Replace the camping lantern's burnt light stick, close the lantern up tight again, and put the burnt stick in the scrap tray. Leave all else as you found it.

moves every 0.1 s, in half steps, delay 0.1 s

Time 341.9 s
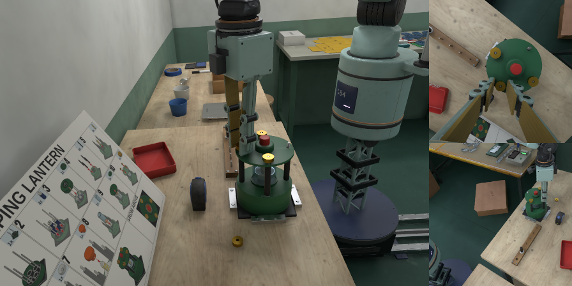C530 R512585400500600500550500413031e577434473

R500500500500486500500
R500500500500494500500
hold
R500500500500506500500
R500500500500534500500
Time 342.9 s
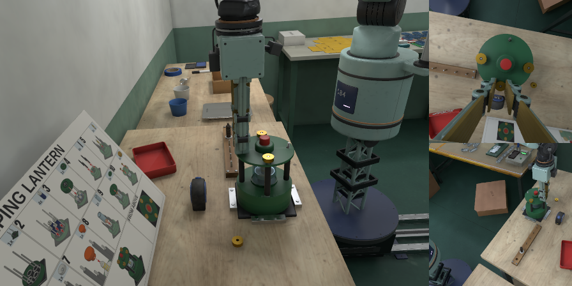C530 R512585400500600500490500401023e577434473

R500500500500584500500
R500500500500586500500
R500500500500586500500
R500500500500586500500
R500500500500584500500
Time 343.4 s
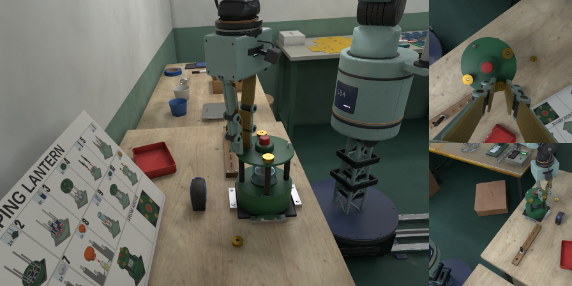C530 R512585400500600500424500435023e576434473

R500500500500584500500
R500500500500586500500
R500500500500586500500
R500500500500586500500
R500500500500586500500
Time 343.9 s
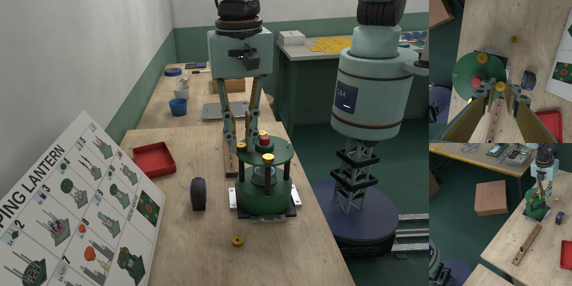C530 R512585400500600500400500506023e576434473

R500500500500584500500
R500500500500584500500
R500500500500586500500
R500500500500586500500
R500500500500586500500
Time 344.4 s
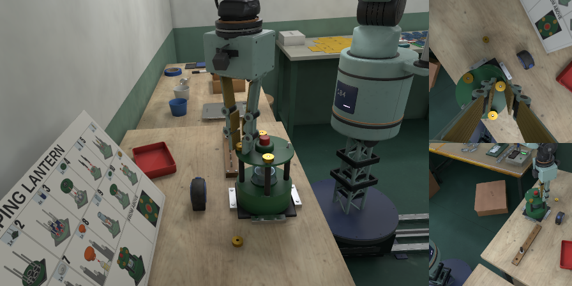C530 R512586400500600500432500574023e576434473

R500500500500586500500
R500500500500584500500
R500500500500584500500
R500500500500586500500
R500500500500586500500
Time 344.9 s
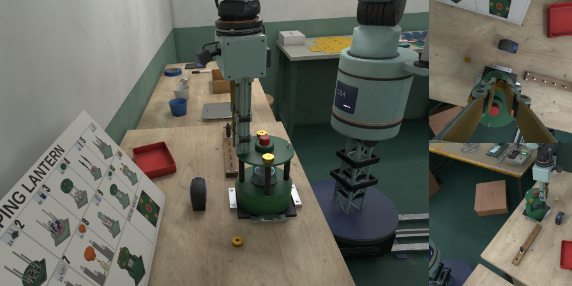C530 R512586400500600500503500600023e576434473

R500500500500584500500
R500500500500584500500
R500500500500586500500
R500500500500586500500
R500500500500586500500
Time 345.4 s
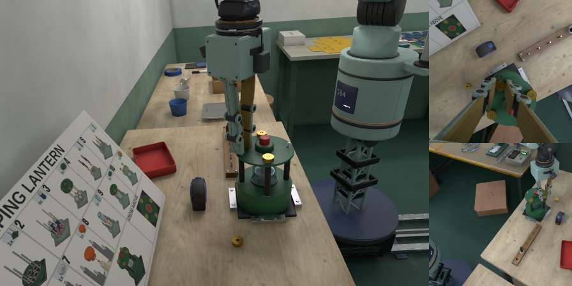C530 R512586400500600500571500570023e576434473

R500500500500584500500
R500500500500586500500
R500500500500582500500
R500500500500576500500
R500500500500572500500
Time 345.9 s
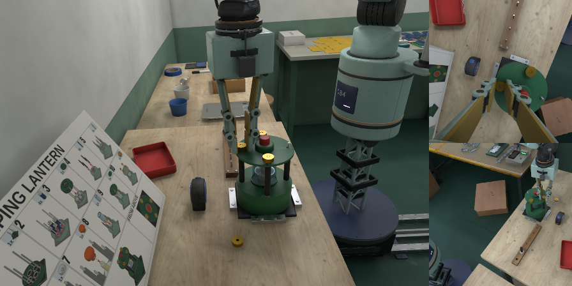C530 R512586400500600500600500505023e576434473

R500500500500570500500
R500500500500558500500
R500500500500532500500
hold
hold
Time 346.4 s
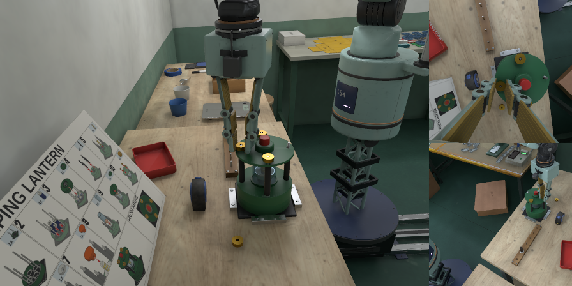C530 R512586400500600500595500468023e576434473

R500500500500528500500
R500500500500550500500
R500500500500542500500
R500500500500520500500
hold
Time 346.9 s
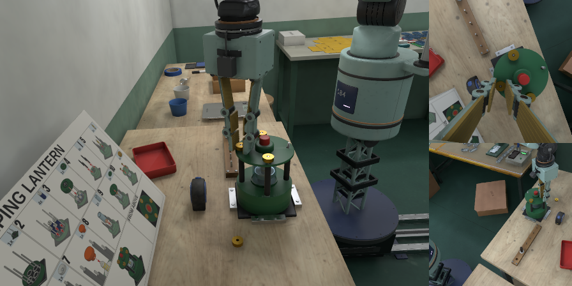C530 R512586400500600500585500447023e576434473

hold
R500500500500502500513
hold
hold
hold
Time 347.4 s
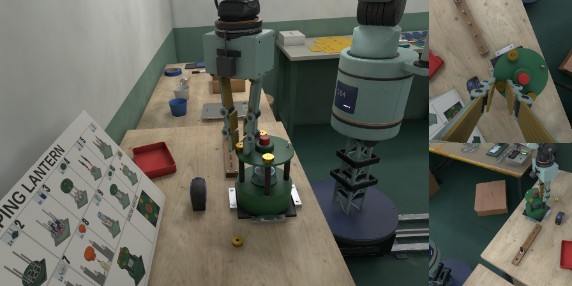C530 R512586400500600500584500446036e576434473

R500498500
R502484501500498500500
R502464501500492500500
R501446498500472500500
R499440493500450500500
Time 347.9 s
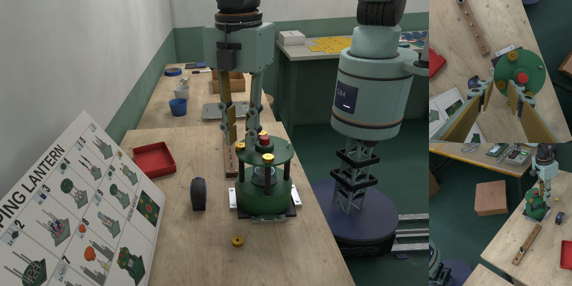C530 R512581401500600500586500449036e577433474

R496450473500434500500
R492462453500428500500
R490482436500426500500
R490494432501424498500
R491504430500426500500
